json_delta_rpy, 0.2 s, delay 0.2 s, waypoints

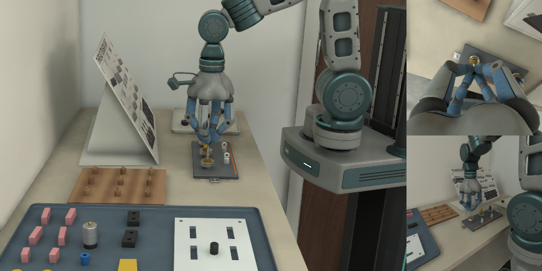R 424 33 96, 0 0 -100, -64 -77 0, 8, tips 0 -13 157, 14 0 157, 0 14 157, -14 0 157. Base. Camera 872 1170 504, -34 -89 -32, -94 34 4

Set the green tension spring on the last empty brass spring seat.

{"arm": {"position": {"x": 0.1, "y": 0.2, "z": -6.9}, "grip": 0.00, "thumb": {"thumb_x": 0.0, "thumb_y": 5.7, "thumb_z": -2.9}, "index": {"index_x": -9.3, "index_y": 0.0, "index_z": -4.4}, "middle": {"middle_x": 0.0, "middle_y": -9.1, "middle_z": -4.7}, "ring": {"ring_x": 9.5, "ring_y": 0.0, "ring_z": -5.1}}, "base": {"forward": 0.1, "left": 0.0, "turn_left": 0.0}}
